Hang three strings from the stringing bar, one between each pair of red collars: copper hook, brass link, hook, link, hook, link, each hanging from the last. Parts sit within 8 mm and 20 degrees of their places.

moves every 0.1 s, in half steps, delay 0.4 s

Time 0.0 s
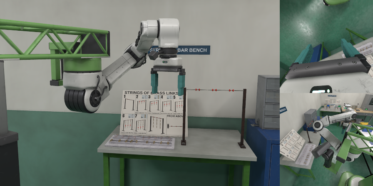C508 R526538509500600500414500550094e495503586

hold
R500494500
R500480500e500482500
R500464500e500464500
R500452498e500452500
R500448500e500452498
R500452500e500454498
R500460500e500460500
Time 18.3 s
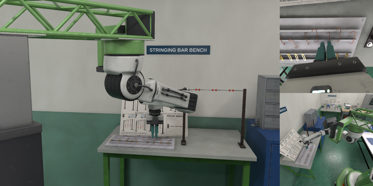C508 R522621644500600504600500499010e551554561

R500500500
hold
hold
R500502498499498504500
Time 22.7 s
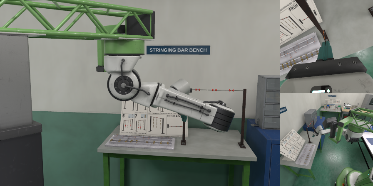C508 R563588622521578559592505461000e574560509

R582460491536488484500
R582460491536486486500
R586460492534484486500
R593458497533482489500
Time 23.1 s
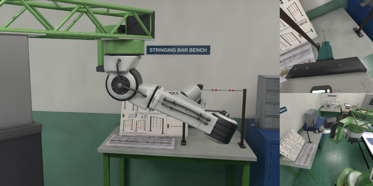C508 R579580619529558576593502463000e571566494

R595458500531482491500
R594460505529484493500
R591464511524486496500
R576468520514492498500
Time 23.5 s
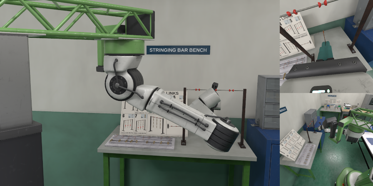C508 R597572617525534591596501473000e569568482

R559474529
R536486533502500500500
R519494529
R507498517
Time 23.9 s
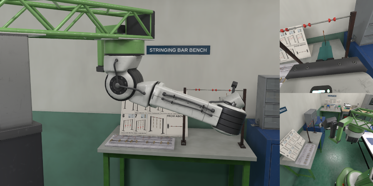C508 R617564619516516597599500484000e574555482

R501498506500500500500
hold
R500500500
hold
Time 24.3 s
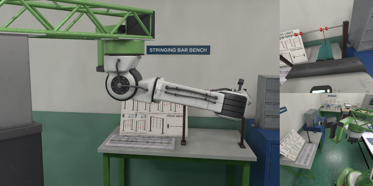C508 R624561625515515598599500485000e578545490

R499496504
R500490512
R501488518498500500500
R503490518
R500494514
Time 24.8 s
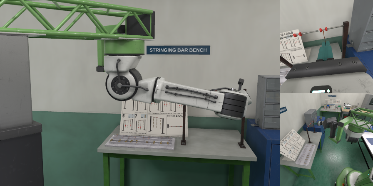C508 R624561625515515598599500485000e578544491

R502498512
R502500512502500500500
R502502512506500499500
R500504510508500499500
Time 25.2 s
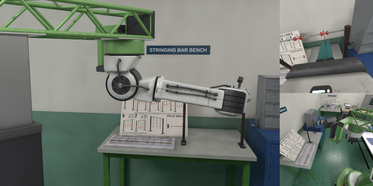C508 R624559629515515598599500485000e579542494

R501506508512500498500
R501508506516500497500
R501514504516500497500
R498510502512500498500
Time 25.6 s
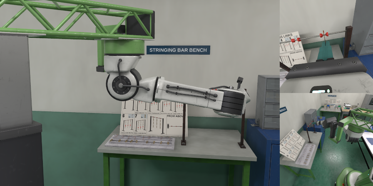C508 R625560631515513598599500485000e579543497

R500504502
hold
hold
hold
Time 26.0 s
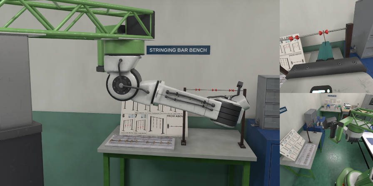C508 R625562632515503599599500485000e576553499

R498500500500500500510
hold
hold
hold
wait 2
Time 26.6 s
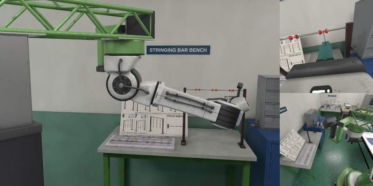C508 R625562633515501599599500485000e576555499

R498498490
R494498477
R485502458498500500500
R473506446496500501500
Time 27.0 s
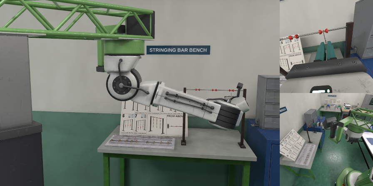C508 R625562633515501599599500485011e576555499

R455512437490500502500
R436518434482500503500
R420526436474500504500
R406534447468498505500
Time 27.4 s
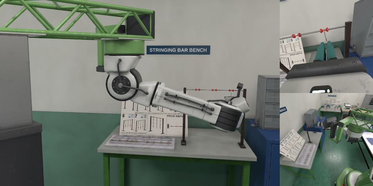C508 R623562628515502599599500485011e575556494

R400540460464498506490e498466450
R398544472460500505500e506460473
R400546486458500505500e513456496
R402548496459498507500
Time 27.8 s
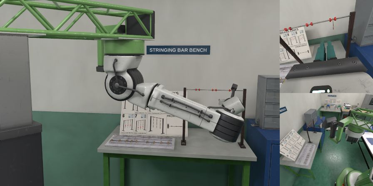C508 R611566615516514598599500484011e571560477

R405548504459498507500
R409548511461500507500
R410550521461500507500
R414552529459500507500
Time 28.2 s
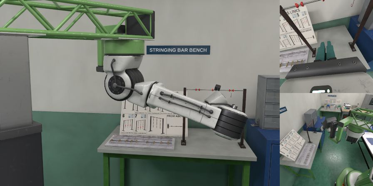C508 R590575608515540590599500484004e571554471

R415554538459500507500
R419556550460500505500e508470636
R427558559464500504500
R434558568466500506500
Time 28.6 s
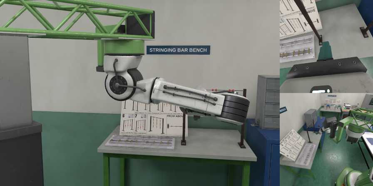C508 R571586611512565575599500484000e577544482

R445558572470500505500
R454554575474500504500
R465550569482500503500
R474544561
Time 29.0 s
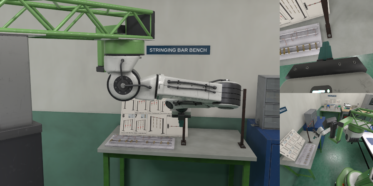C508 R554598621509584554599500484000e579538509

R484538547
R491530532
R497520519
hold
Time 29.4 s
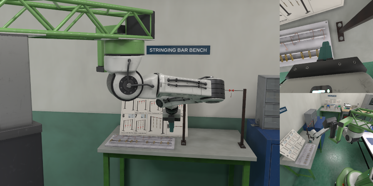C508 R544610636506592538599500484000e572538536

hold
R500498498500500500500
hold
R500500502
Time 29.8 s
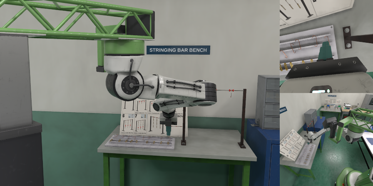C508 R542617644506593537599500484000e568543544

R502500512
R504500522
R505502530
R505504532500498498500
R507506529
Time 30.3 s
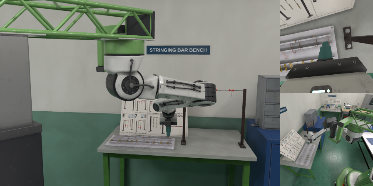C508 R542617644506593537599500484000e567543544

R506506525
R506510521
R503512516
R502514510
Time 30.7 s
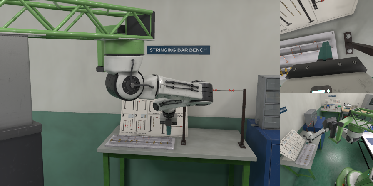C508 R543618650506593537599500485000e565543548

R501514506
R501512504500500500500
R500508500
R499502496
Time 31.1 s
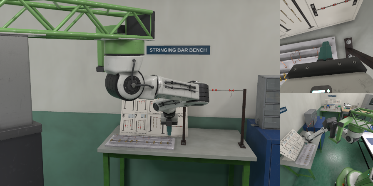C508 R544620654506593537599499485000e562544552

R499500494
R499500492
R498500490
R498500490
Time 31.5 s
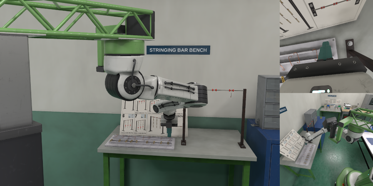C508 R544622655506593537599500485000e561546553

R499500492
R499498496
R500496498
R500490500
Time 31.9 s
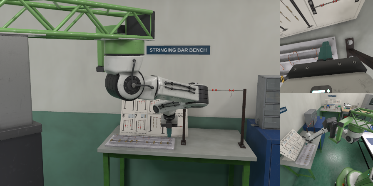C508 R544622654506593537599500485000e562546552

R500484500500500500510
R501482494504500501500e511488490
R500484486508500501500
R501488482514498502500
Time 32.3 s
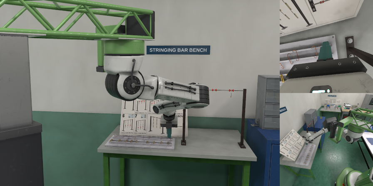C508 R544622653506593537599499485000e562546551

R499494482521498503500
R501496480527498504500
R499498480529498503500
R501500480529498503500
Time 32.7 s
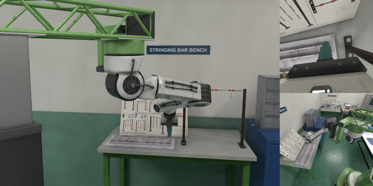C508 R544619651506592539599500485000e564544548

R499500480527496504500
R501500482523498504500
R499502484519498503500
R500502486514498502500
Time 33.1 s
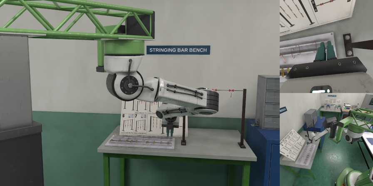C508 R544618647503583555599504487010e569552536

R500500488510498500500
R501500494506500501500
hold
R500500500
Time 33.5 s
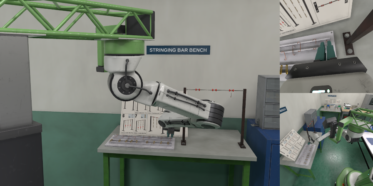C508 R544618644501573568599509490010e570562523

hold
hold
R502506500500500500504
R502514500
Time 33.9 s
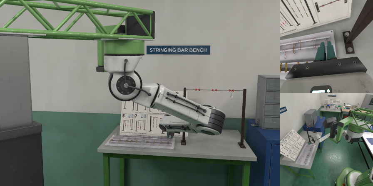C508 R544618642500569572599510491010e569566519

R502516500
R500514500
R498512500500500498500
R498510500
R500508500
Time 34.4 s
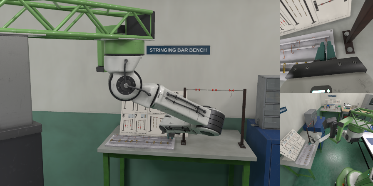C508 R544620642500569572599510491010e569567519

R500506500
hold
hold
R500500500500500500486
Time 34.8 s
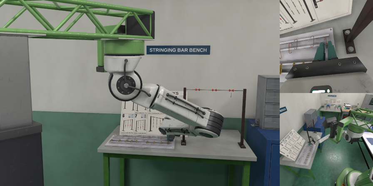C508 R544623642500570572599509491014e568568519

hold
hold
hold
hold
hold
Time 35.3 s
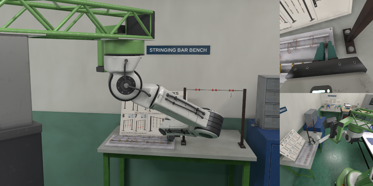C508 R544623642500570572599509491014e568569519

R500496500
R499486496
R501474492
R505458483502498500500
R510446472506494499500
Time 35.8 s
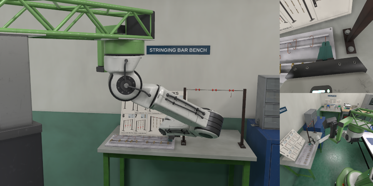C508 R544624642500570572599509491000e568569519

R520436460512488498500
R529430453520482499500
R536428449526478498500
R542428448528478497500
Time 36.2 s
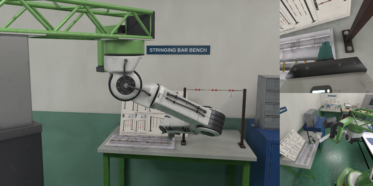C508 R544618640500569572599509491000e570566518

R549428455532480499500
R554428461535482502500
R560428468537488502500
R562428471537496502500
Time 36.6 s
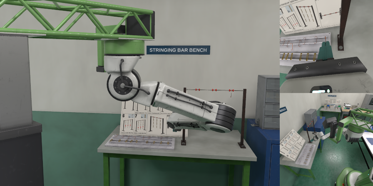C508 R550604631492559580600508504000e575558502

R565430477537504502500
R566432481537510502500
R565436487535518502500
R565440491533522501500
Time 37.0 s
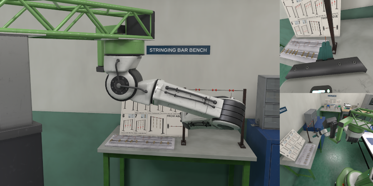C508 R561589622482538591598505517000e576551485

R568440493528526499500
R570440496528528497500
R571442502526526498500
R573446510522524498500
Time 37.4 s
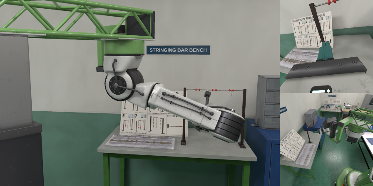C508 R575575618488513598599502512000e570561476

R564456522514516498500
R548470533508510499500
R530482536
R513494532
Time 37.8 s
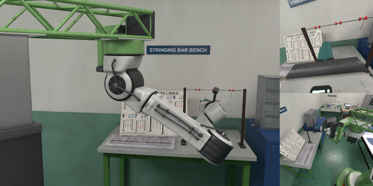C508 R589562617506494600600500494000e562578478

R505496519
hold
hold
hold
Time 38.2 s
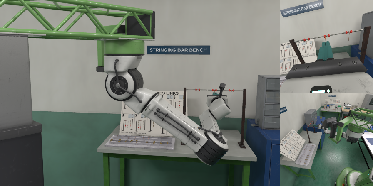C508 R600555623514487598599499485000e562581488

R501492508
R503486516498500500500
R503488518
R502492514
